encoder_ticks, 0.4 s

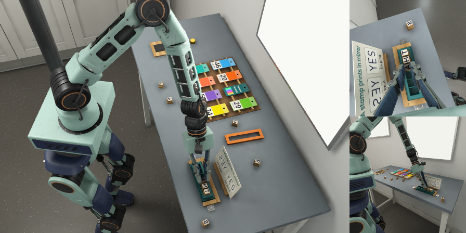R joints -31 45 -26 125 -53 12 131, 464 -72 57, 20 -44 -88, -91 -41 0, 17. Torso joints 433. Base. Camera 448 -629 1199, -9 57 -82, 99 14 0
1697,2564,1749,3465,1442,2183,3534,17,433,0,0,2048

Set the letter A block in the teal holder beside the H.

1693,2574,1744,3463,1441,2176,3540,11,433,0,0,2048
